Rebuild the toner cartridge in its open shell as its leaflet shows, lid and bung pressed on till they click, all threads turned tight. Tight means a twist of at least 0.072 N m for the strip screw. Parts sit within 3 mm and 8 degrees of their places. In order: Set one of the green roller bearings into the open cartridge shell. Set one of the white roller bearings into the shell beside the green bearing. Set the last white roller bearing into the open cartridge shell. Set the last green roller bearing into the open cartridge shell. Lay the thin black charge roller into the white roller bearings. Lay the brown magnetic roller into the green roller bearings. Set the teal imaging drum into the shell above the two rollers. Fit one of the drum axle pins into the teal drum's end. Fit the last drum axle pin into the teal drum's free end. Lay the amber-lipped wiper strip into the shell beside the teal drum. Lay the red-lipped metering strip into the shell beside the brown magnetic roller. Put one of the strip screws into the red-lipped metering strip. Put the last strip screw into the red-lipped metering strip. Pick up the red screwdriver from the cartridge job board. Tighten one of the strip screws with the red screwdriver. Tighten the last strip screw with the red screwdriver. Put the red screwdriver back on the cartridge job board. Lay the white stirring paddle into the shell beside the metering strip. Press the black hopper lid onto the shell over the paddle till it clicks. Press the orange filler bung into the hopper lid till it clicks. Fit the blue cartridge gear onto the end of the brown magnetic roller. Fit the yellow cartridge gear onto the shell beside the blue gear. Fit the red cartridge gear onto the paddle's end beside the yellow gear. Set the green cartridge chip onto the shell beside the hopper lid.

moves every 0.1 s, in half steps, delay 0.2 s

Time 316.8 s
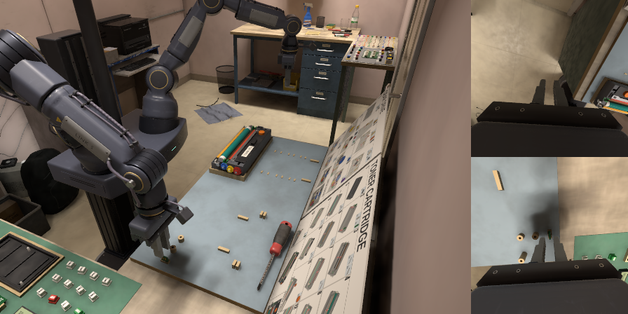C533 R457646374500600500459500409016e398540396 L555617570500600500476500403016e479537567

hold
hold
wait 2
L497498499
L497498497
hold
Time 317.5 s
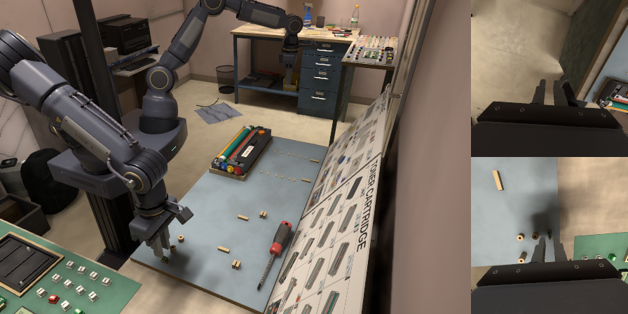C533 R457646374500600500459500409016e398540396 L555617570500600500476500403016e480538567

hold
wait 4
R500506500
R501514497499500498500
R501522497
R501524497e506518484
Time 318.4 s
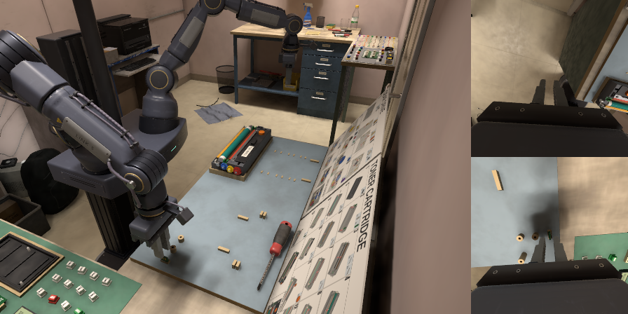C533 R457647374500600500459500409016e399541395 L555617570500600500476500403016e479537567

R500518500
R498512501 L498498501
R498504501
hold
R498500501500500500496
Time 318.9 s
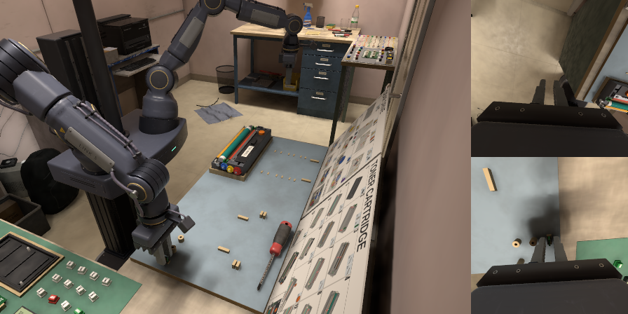C533 R458652374500600500459500409016e400543393 L555617570500600500476500403016e479537567

hold
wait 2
R498498501500500500497
hold
R500498500500500500497
hold
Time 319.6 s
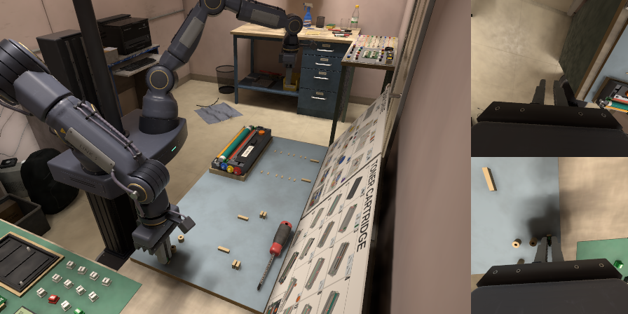C533 R458652374500600500459500409008e400543393 L555617570500600500476500403016e479538567

hold
hold
R498492501499500498497
R498484501
R501466508
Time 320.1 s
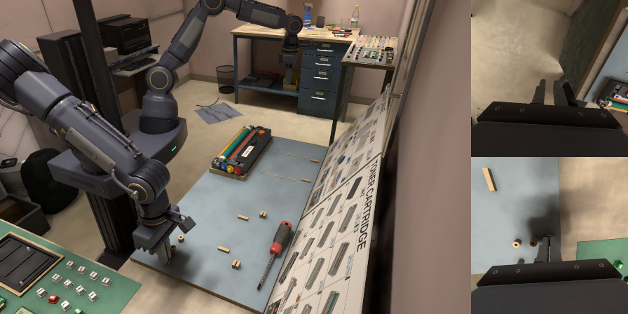C533 R458651374501600499459500409003e400543393 L555617570500600500476500403016e479538567

R508454523500500500505
R523450558
R539456594
R549462616
R553468625
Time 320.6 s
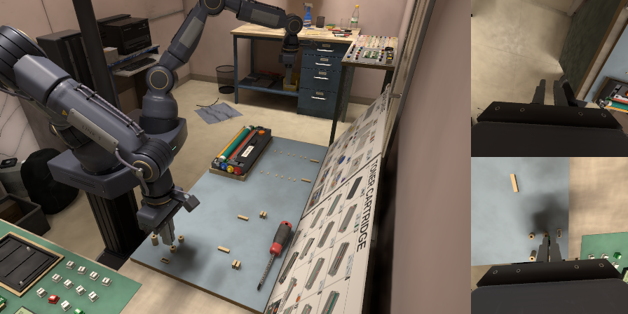C533 R463641385501600499459499409003e400537399 L555617570500600500476500403016e479538567

R554474627
R553478625e549502518
R555480629
R555484624
R555484631
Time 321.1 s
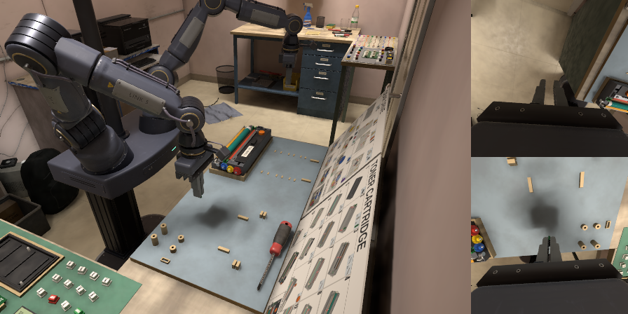C533 R480634422500600499459499409003e412535406 L555617570500600500476500403016e479537567

R555486629
R555488629
R556490628e580522552
R556490626e579528559
R553492625
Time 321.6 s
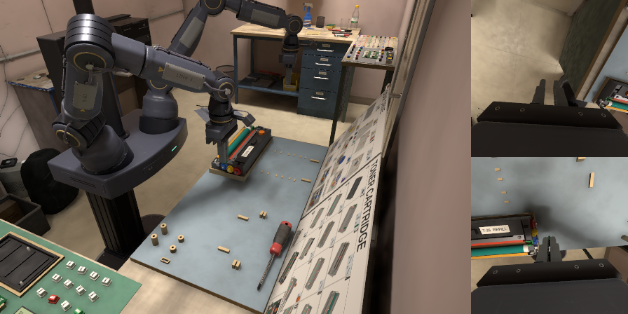C533 R494631454500600499459499409003e432539419 L555617570500600500476500403016e479537567

R553494625
R555494631
R556498626
R555500624e559554599
R550504618e552560597
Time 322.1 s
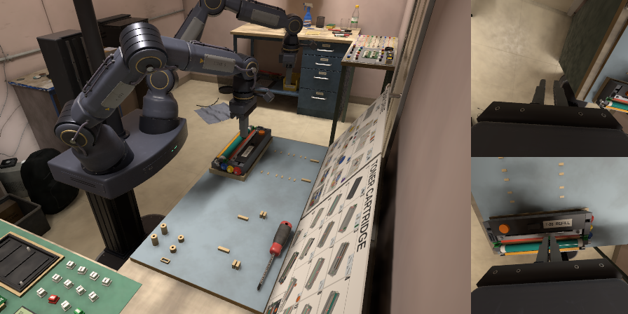C533 R510630488500600499459499409003e451548442 L555617570500600500476500403016e479537567

R545508607 Le501504508
R537510584
R527512560
R514514531
R504516514
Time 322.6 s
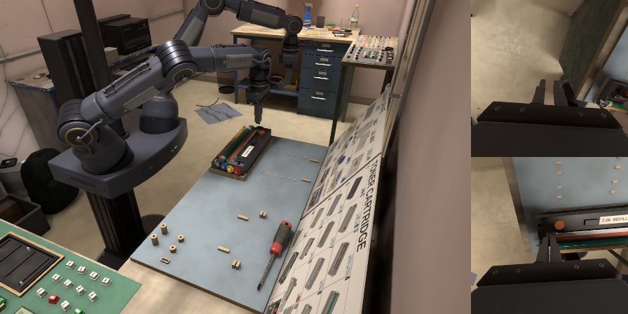C533 R522632514500600499459499409003e461563465 L555617570500600500476500403016e479538568

R501512502
hold
R497502499
hold
hold
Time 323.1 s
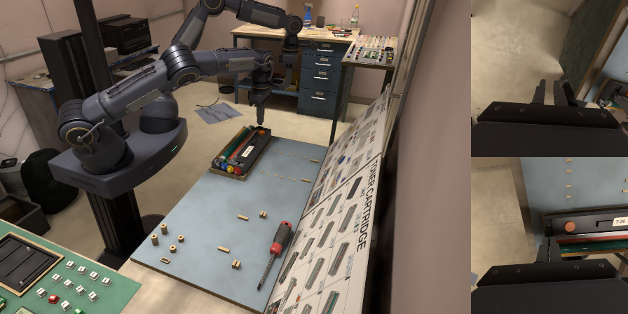C533 R523635516501600499459500409003e462565467 L555617570500600500476500403016e479538568

hold
hold
hold
hold
R496496495
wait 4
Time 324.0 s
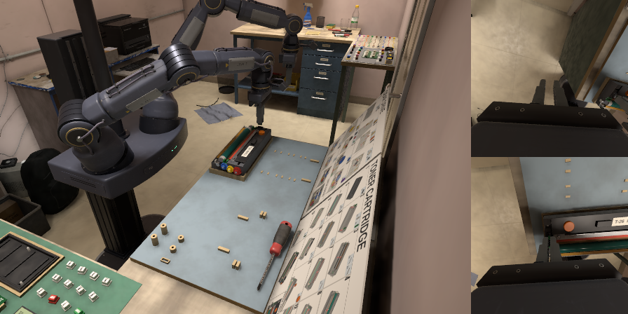C533 R523635516501600499459500409003e462565467 L555617570500600500476500403016e479538568

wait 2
R500504500
R500510500503500501500
R498510501
R497506499
R497504497
hold
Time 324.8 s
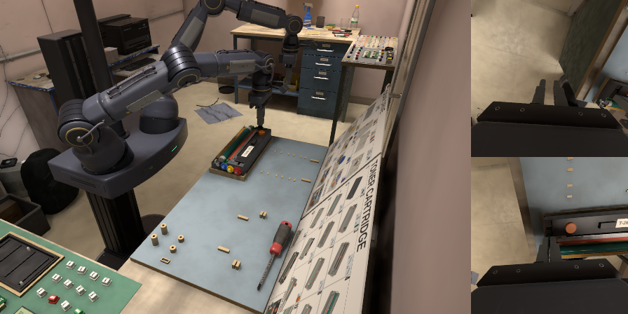C533 R523637516500600500459500409003e462566467 L555617570500600500476500403016e479538568

R499500498
hold
R498498501
R496498502
hold
